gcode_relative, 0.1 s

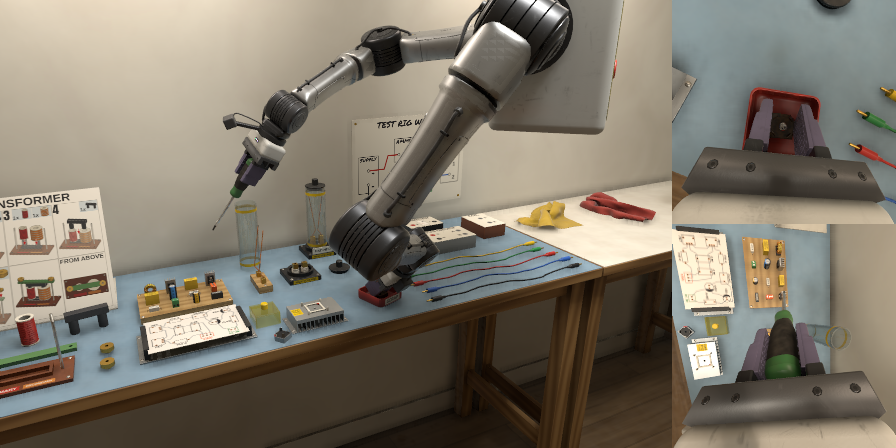R 629 87 1125, 53 23 -82, 77 -54 34, 29. L 343 -15 850, 62 -25 -75, -38 -93 0, 28. Base. Camera -58 1043 1398, 41 -85 -32, -90 -43 -2

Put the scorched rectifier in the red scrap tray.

T1 G91 G1 X0.0 Y0.0 Z0.0 A0.0 B0.0 C0.0 S0.0
T2 G91 G1 X-0.1 Y-0.1 Z-0.4 A0.0 B0.0 C0.0 S43.1
